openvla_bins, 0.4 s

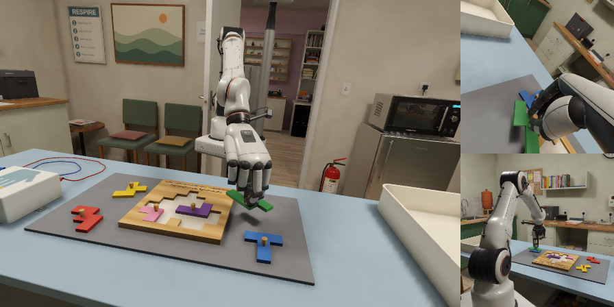R 54 115 633, -8 94 35, 33 35 -88, 4, tips 21 53 177, 34 78 179, 9 78 178, -14 58 86, -30 57 78. Base. Camera 404, 7 -94 -32

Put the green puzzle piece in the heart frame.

110 126 133 125 175 145 0 128 128 128 128 128 128 128 128 128 128 128 128 128 128 128 128 128 128
